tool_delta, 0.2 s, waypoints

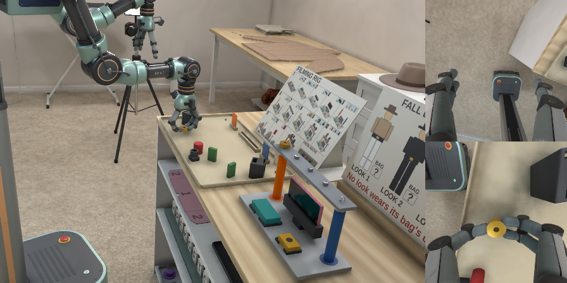R -56 625 1465, 0 100 1, 76 -1 65, 20, tips 0 -20 129, 12 17 130, -12 17 130. L -247 426 1826, 0 100 0, 61 0 -80, 126, tips 0 75 145, 12 -74 147, -12 -74 147. Base. Camera 643, 3 41 91, 100 -8 0

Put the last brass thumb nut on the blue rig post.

R462491483500500482485t500509496i500491497m500492497 L500500500 B500500500
